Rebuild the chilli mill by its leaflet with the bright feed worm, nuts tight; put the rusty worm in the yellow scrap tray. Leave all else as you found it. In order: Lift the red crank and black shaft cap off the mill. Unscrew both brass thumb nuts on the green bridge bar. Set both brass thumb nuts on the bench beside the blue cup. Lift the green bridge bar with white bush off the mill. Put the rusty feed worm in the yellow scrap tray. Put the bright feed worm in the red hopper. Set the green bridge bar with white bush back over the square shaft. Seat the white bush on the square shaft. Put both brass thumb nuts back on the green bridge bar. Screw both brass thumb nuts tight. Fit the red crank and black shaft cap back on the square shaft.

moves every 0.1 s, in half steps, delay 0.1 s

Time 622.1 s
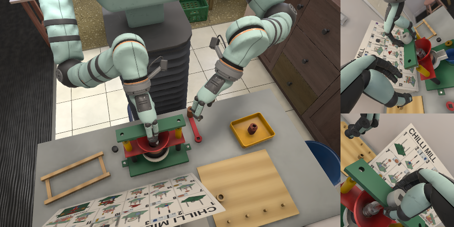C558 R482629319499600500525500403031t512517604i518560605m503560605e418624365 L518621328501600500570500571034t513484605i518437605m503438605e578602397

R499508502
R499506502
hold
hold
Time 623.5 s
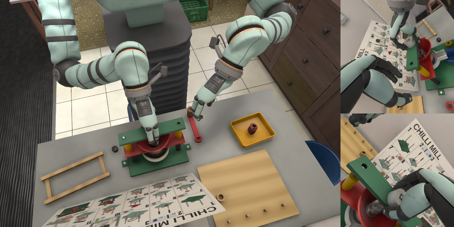C558 R482634318500600499525500403030t513517604i518560605m504560605e415625366 L518621328501600500570500571034t513484605i518437605m503438605e578602397

R499514502502500501500
R499516502
R499518504
R497516503
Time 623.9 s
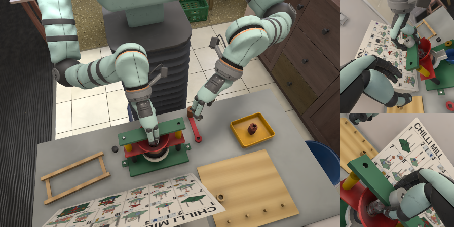C558 R482635318500600500525500403030t513517604i518559605m504560605e415625366 L518621328500600500570500571034t513484605i518437605m503438605e578603396

R498514501
R499506502
hold
hold
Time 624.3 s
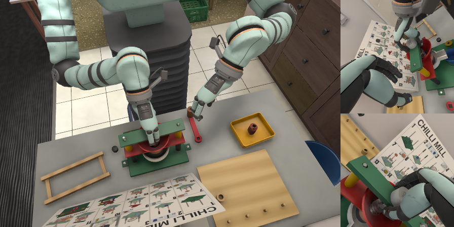C558 R482638319499600500525500403029t513517604i518558605m504559605e414625367 L518621328501600500570500571034t513484605i518437605m503438605e578602396

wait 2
R499496504500498500500
hold
R499498502
R499500504
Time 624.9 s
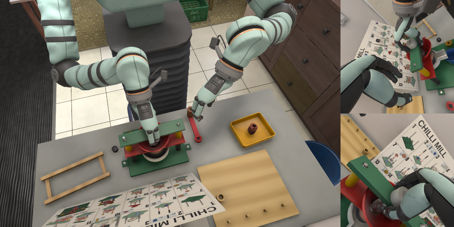C558 R482638319499600500526500404030t513517604i518559605m504559605e414625367 L518621328500600500570500571034t513484605i518437605m503438605e578602396

hold
R498500501
R498502499
hold
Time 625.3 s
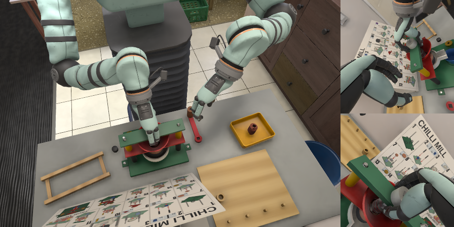C558 R482638319499600500526500404029t513517604i518559605m504560605e413625367 L518621328500600500570500571034t513484605i518437605m503438605e578602397

R499500502
hold
hold
R499498502t501518496
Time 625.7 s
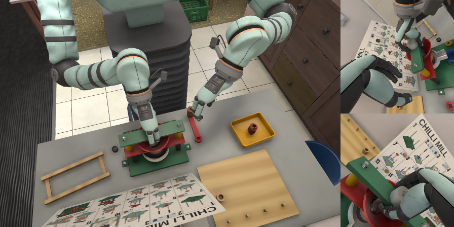C558 R482639319499600500526500403029t513517604i518559605m504559605e413625367 L518621328501600500570500571034t513484605i518437605m503438605e578602397

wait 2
R498496501
R498494501
R499496504
R501498504
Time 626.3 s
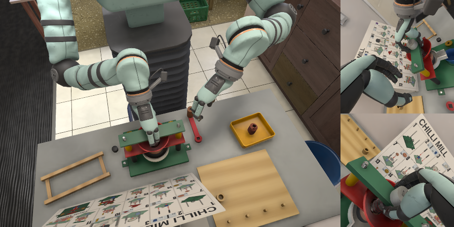C558 R482639319499600500526500403030t513517604i518559605m504559605e413625367 L518621328500600500570500571034t513484605i518437605m503438605e578602397

R499498504
R495498503
R496500501e492494492
R500500500e494494490
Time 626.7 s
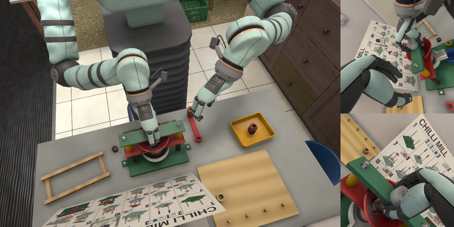C558 R482639319499600500526500403029t513517604i518559605m504560605e413626367 L518621328500600500570500571034t513484605i518437605m503438605e578602397

R500500500e499498496
R498502501
hold
hold
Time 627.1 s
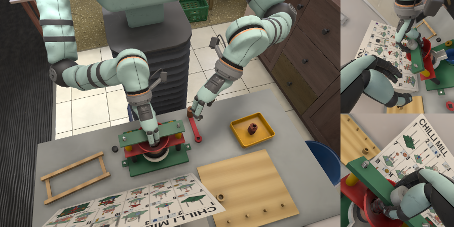C558 R482640319499600500526500403029t513517604i518559605m504560605e412625366 L518621328501600500570500571034t513484605i518437605m503438605e578603396

hold
R499498502
R499496502
hold
R497498503
R498498501
R498500499
R500500500
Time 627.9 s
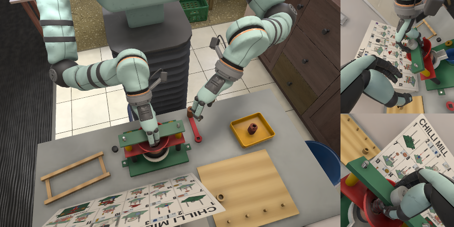C558 R482640319499600500526500403029t513517604i518559605m504559605e412625367 L518621328500600500570500571034t513484605i518437605m503438605e578603396

R502500501
R500502500
R498502501
hold
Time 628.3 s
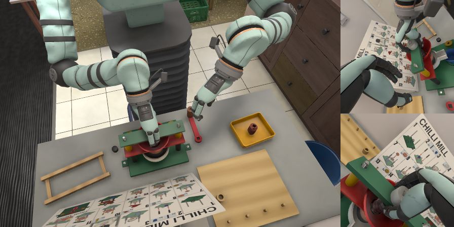C558 R482640319499600500526500403029t513517604i518559605m504559605e412625366 L518621328501600500570500571034t513484605i518437605m503438605e578603396

hold
Rt500509498i500495499m500497499
Rt500501500i500500501m500499500
Rt500499500i500501500m500501500
Rt500498500i500501500m500502500
Rt500498500i500502499m500502500
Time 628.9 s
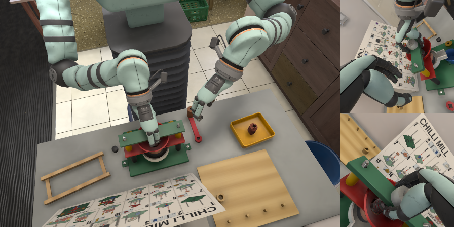C558 R482640319499600500526500403031t513516604i518560606m504560605e412625367 L518621328500600500570500571034t513484605i518437605m503438605e578603396

Rt500498500i500503500m500503500
Rt500495500i500507500m500507500
hold
R499486502t500497500i500505500
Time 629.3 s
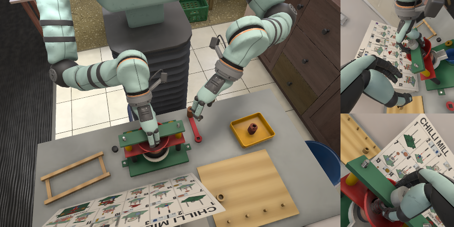C558 R482640319499600500526500403038t513513604i518563605m504564605e412625367 L518621328500600500570500571034t513484605i518437605m503438605e578603396

R498472501
R498468501
R498470501
R498480501
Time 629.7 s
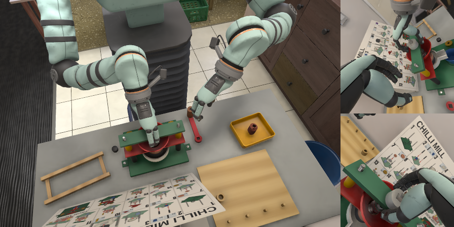C558 R482636319499600500526500403045t513510604i518568605m504568605e414625366 L518621328501600500570500571034t513484605i518437605m503438605e578603396

hold
hold
hold
Rt500506500i500495500m500495500
hold
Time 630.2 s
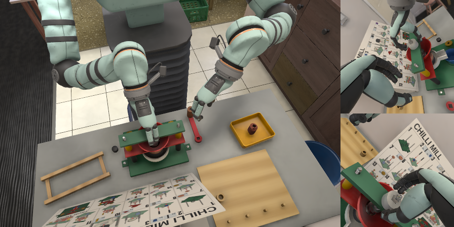C558 R482634319499600500526500403045t513510604i518568605m504568605e415625366 L518621328500600500570500571034t513484605i518437605m503438605e578603396

Rt500506500i500495500
Rt500504500i500495500m500496500
Rt500504500i500495500m499496500
Rt500499500i500495500m499496500
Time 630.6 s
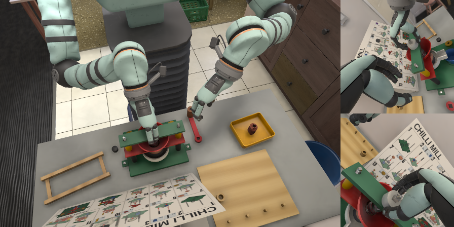C558 R482634319499600500526500403033t513516604i518561605m504562605e415625366 L518621328500600500570500571034t513484605i518437605m503438605e578603396

Ri500495500m500496500
R499498502i500495500m500496500
Ri500495500m500496500
Ri500501500m500496500
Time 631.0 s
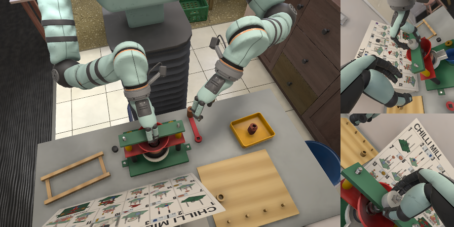C558 R482634319499600500526500403029t513515604i518557606m503557605e415625366 L518621328500600500570500571034t513484605i518437605m503438605e578603396

Rm500496500
Rm500498500
Rt501509499i499492499m500498499
Rt501515497i499488497m500496498
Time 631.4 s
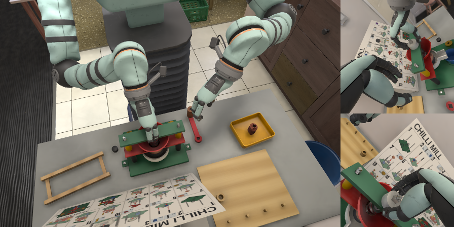C558 R482634319499600500526500403029t513515604i518558605m503555605e415625366 L518621328500600500570500571034t513484605i518437605m503438605e578603396

R499500502t501513498i499490498
R499502502t501515497i500490497
R498506501t501517496i500489496m501495498
R498508501t502520495i499487496
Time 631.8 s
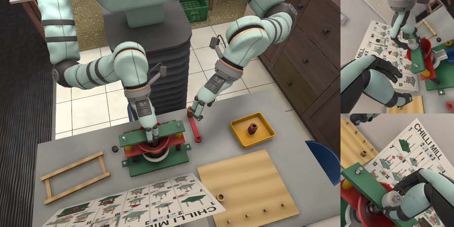C558 R482634319499600500526500403025t512517604i518555605m503554605e415625366 L518621328501600500570500571034t513484605i518437605m503438605e578603396

R499508502t502522494i499486495m501494498
R499508502500500500500t502524493i499484495
hold
Rm500493498
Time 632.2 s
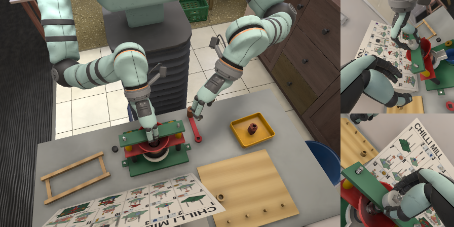C558 R482635319500600500526500403024t512518604i518555605m504554604e414625366 L518621328501600500570500571034t513484605i518437605m503438605e578603396

hold
Rt501512498i499492498m500496499 Lt500505500i499495500m500495500
Rt501500500i500499500m501500500 L499496502500502500500
Rt500499500i500501500m500501500 Li500496500
Rt500499500i500502500m500502500 L498498499500500500500
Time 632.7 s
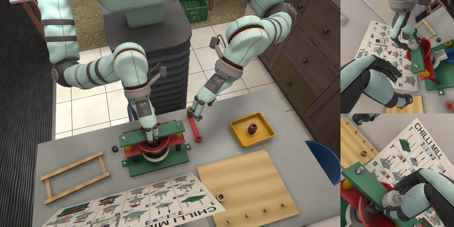C558 R482635319500600500526500403026t512517604i518555605m504555605e414625366 L518621328500600500571500571041t513487605i518434605m503434605e578603396

Rt500499500i500502500m500502500
Rt500498500i500503500m500503500
Rt501492500i500511500m500512501
Rt501494500m500515501
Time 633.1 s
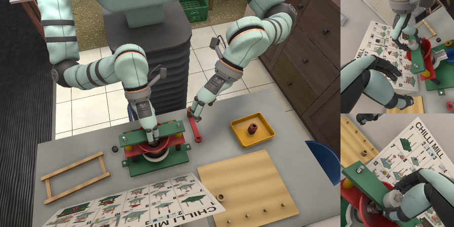C558 R482636319500600500526500403030t512515604i518558606m504556604e414625366 L518621328500600500571500571044t513489605i518433605m503433605e578603396

R498490501t501498500i499507500m500514501
R498472501m500504500
R499454502m500498500
R501440502
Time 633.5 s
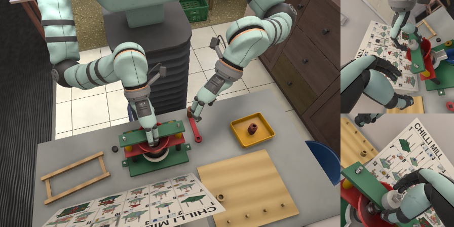C558 R482634319499600500526500403046t513510604i518568606m504571605e415625366 L518621328500600500571500571044t513489605i518433605m503433605e578602396

R494438507e525490490 L494498509500498500500
R483446516500496500500 L481502518500494500500
R464470528500490500500 L462506533500490500500e488520505
R439500544500484500500 L444512549500486500500
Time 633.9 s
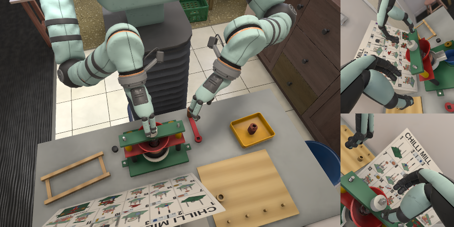C558 R480622320500600500527500404044t513511604i518568606m504568605e420624365 L516622329500600500569500572044t513489605i518433605m503433605e577603397

R424520554500480500500 L431520556500484500500
R421530558500478500500 L426526559500482500500
R429546549502476501500 L434542553500480500500
R444566539502476501500 L449562542500478500500e458556526
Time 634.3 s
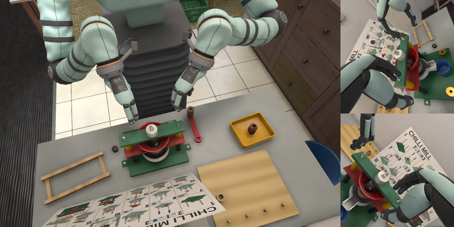C558 R466625331500600499541499409044t513511604i518568606m504568605e405629374 L502626341501600500560500580044t513489605i518433605m503433605e573609398

R464582528500476500500 L470578529500478500500
R481592516500476500500 L485590517500480500500
R494596507499478502500 L496594507500482500500
R499596504500478500500 L501596502500482500500
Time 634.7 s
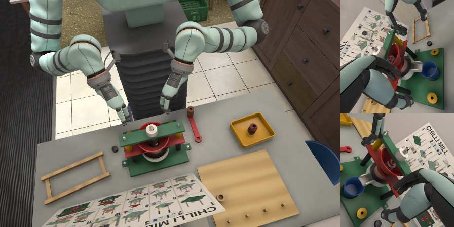C558 R457642337500600500557500418044t513511604i518568606m504568605e386630388 L495643347501600500546500589044t513489605i518433605m503433605e565621406

R499594502500480500500 L502594501498482499500
R499590502500480500500 L501588502498484499500
R499576502501484498500 L501574502500486500500
R499554502501488498500 L501552502499490502500
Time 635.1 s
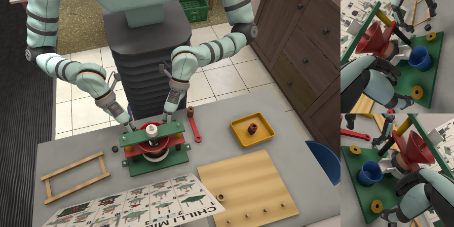C558 R457663337499600500569500428044t513511604i518568606m504568605e381630394 L495664347501600500534500594044t513489605i518433605m503433605e561628415

R501530502 L501528502498494501500
R501510502500498500500
L499500502500500500500
hold
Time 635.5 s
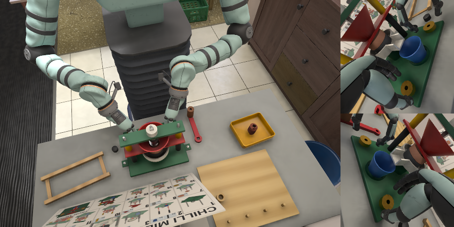C558 R457672337500600500573500432044t513511604i518568606m504568605e380630395 L495672347500600499529500596044t513489605i518433605m503433605e559630417

hold
R500506500t500501500i500499500 L502506501t500497500i500501500
R500518500498498501500t500506500i500496500m500498500 L502516501t500491499i500505500m500502500
R500522500t500502500i500498500 L499520502t500497500i500501500m500501500
